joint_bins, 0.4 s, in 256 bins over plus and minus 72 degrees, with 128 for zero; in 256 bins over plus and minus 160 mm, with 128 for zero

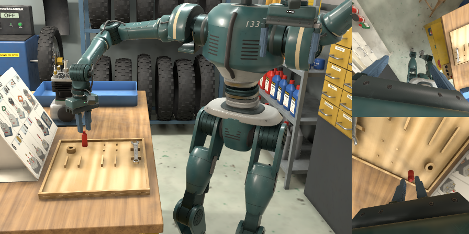R joints 36 82 -57 102 -101 71 121, 366 -452 82, 0 1 -100, 98 -20 -1, 24. L joints -16 135 42 114 -44 87 -134, 346 233 440, 0 0 -100, 0 -100 0, 110. Torso joints 457. Base. Camera 1278 451 617, -81 -46 -36, -51 86 3

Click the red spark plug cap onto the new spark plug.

127 127 127 127 127 127 128 55 128 128 128 128 128 128 128 255 128 128 128 128
